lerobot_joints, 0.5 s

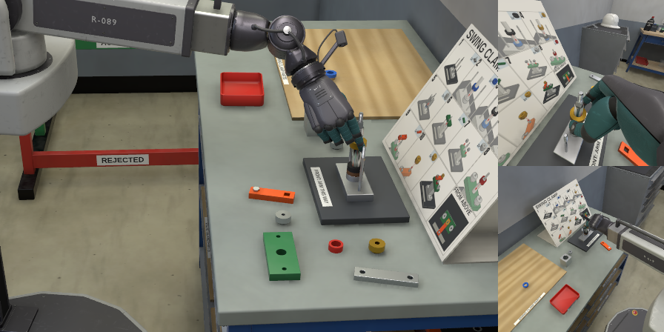R joints 0 84 45 -38 -52 101, 714 -82 972, 51 13 -85, 25 -97 0, 8, tips 15 26 122, 16 66 123, 7 32 73, -8 28 67, -16 30 58. Torso joints 686. Camera 589 -1377 1661, -5 86 -50, 100 7 3
{"j1.pos": 0.4, "j2.pos": 84.4, "j3.pos": 45.4, "j4.pos": -37.6, "j5.pos": -51.5, "j6.pos": 101.2, "grip.pos": 9, "thumb_x.pos": 15.1, "thumb_y.pos": 25.7, "thumb_z.pos": 122.1, "index_x.pos": 15.6, "index_y.pos": 66.0, "index_z.pos": 122.6, "middle_x.pos": 7.0, "middle_y.pos": 31.6, "middle_z.pos": 72.9, "ring_x.pos": -7.7, "ring_y.pos": 27.8, "ring_z.pos": 66.8, "little_x.pos": -16.5, "little_y.pos": 30.3, "little_z.pos": 58.2, "t1.pos": 685.6}

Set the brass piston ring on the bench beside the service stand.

{"j1.pos": 0.4, "j2.pos": 93.2, "j3.pos": 43.9, "j4.pos": -34.0, "j5.pos": -58.7, "j6.pos": 94.9, "grip.pos": 0, "thumb_x.pos": 16.0, "thumb_y.pos": 38.6, "thumb_z.pos": 118.8, "index_x.pos": 16.8, "index_y.pos": 56.8, "index_z.pos": 120.8, "middle_x.pos": 7.0, "middle_y.pos": 32.9, "middle_z.pos": 70.1, "ring_x.pos": -7.8, "ring_y.pos": 28.0, "ring_z.pos": 64.0, "little_x.pos": -16.7, "little_y.pos": 30.6, "little_z.pos": 56.5, "t1.pos": 685.6}
